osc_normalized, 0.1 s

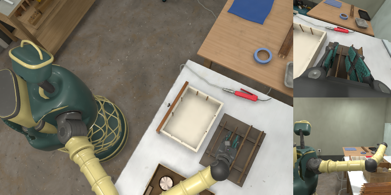R 851 -536 978, 61 53 -59, 65 -76 0, 32. Base. Camera 509 -656 2260, 1 35 -94, 95 -30 -11

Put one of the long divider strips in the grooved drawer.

[0.072, -0.120, -0.048, 0.000, 0.000, 0.000, 0.43, 0.000, 0.000, 0.000]
